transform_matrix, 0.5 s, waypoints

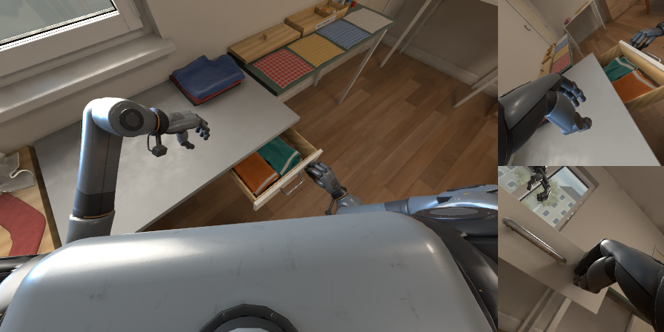R 395 -299 678, 74 48 -48, 40 26 88, 3, tips 17 37 124, 24 56 124, 6 56 124, -14 57 121. L 435 134 909, 4 -5 -100, -67 74 -6, 34, tips 17 -21 124, 26 -72 125, 6 -72 125, -15 -72 121. Base. Head -5 64. Camera 110 -6 1356, 44 -4 -90, -9 -100 0
right matrix: -0.546 0.402 0.736 0.395 0.838 0.259 0.480 -0.299 0.002 0.878 -0.478 0.678; gripper: 0.003; thumb: 0.017 0.037 0.124; index: 0.024 0.056 0.124; middle: 0.006 0.056 0.124; ring: -0.014 0.057 0.121
left matrix: -0.739 -0.672 0.044 0.435 -0.674 0.738 -0.045 0.134 -0.002 -0.063 -0.998 0.909; gripper: 0.034; thumb: 0.017 -0.021 0.124; index: 0.026 -0.072 0.125; middle: 0.006 -0.072 0.125; ring: -0.015 -0.072 0.121
base: 0.000 0.000 0.000
head: -0.086 1.116

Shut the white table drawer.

right matrix: -0.543 0.402 0.737 0.436 0.840 0.258 0.478 -0.275 0.002 0.879 -0.478 0.677; gripper: 0.010; thumb: 0.017 0.037 0.123; index: 0.025 0.065 0.127; middle: 0.006 0.061 0.126; ring: -0.014 0.058 0.121
left matrix: -0.739 -0.672 0.042 0.437 -0.674 0.738 -0.046 0.134 0.000 -0.062 -0.998 0.908; index: 0.026 -0.073 0.125; ring: -0.014 -0.072 0.121
